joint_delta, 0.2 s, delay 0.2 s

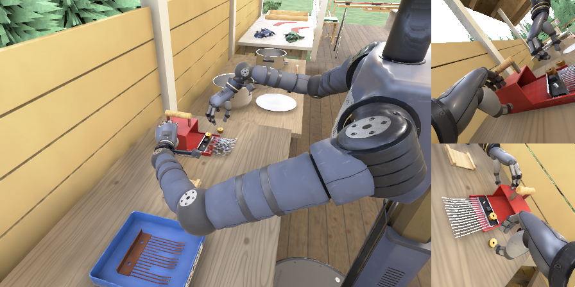R joints 34 49 -30 96 71 -67 -23, 554 -263 66, 2 2 -100, 69 73 2, 36, tips 15 22 124, 24 72 126, 6 72 125, -10 41 66, -22 39 59. L joints 57 19 -78 62 -8 19 67, 657 -69 67, 35 -63 -69, -33 61 -72, 48, tips 15 -15 124, 22 -78 125, 4 -79 125, -13 -79 122, -28 -81 110. Torso joints 736. Base. Camera 157 630 628, 35 -74 -57, -91 -42 0

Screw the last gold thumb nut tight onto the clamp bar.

R504490495446554493379499t500501500i500500500m500501500r500500500l500499499 L505491480479498501513485t500500500i499502500m500519495r500500500l500500500 B500500500
